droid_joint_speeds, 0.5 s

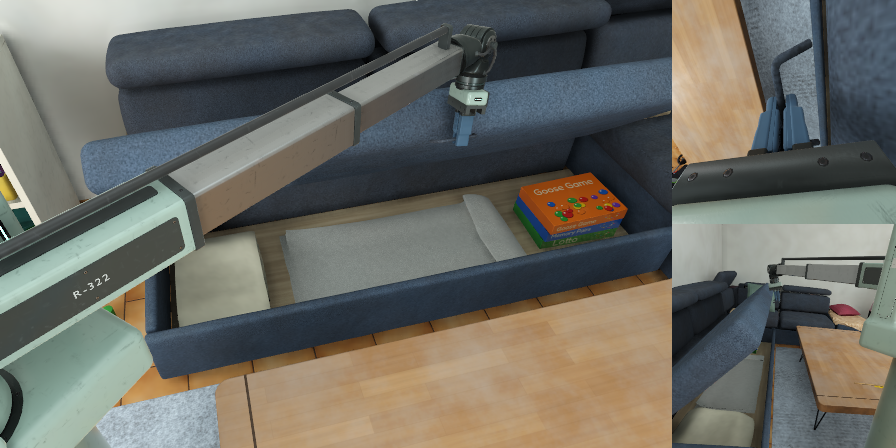R joints -77 88 313 297 -9 -102 31, 320 1023 759, 9 -27 -96, -69 68 -26, 8. Camera 601 -7 1485, -37 61 -70, 86 51 -1

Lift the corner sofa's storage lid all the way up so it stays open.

[-0.11, 0.11, 0.036, 0.036, -0.15, -0.21, 0.06, 1.00]
